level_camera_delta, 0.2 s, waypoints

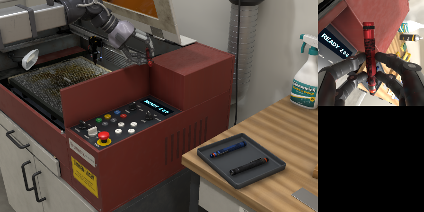R -40 504 1263, 72 69 8, 69 -72 2, 13, tips 19 -15 146, 18 14 147, -18 15 146, -18 -14 146. Camera 746, 0 48 88, 100 0 0

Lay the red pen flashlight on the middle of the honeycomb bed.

R454501544499480500487t500505498i500491496m500494498r500508497
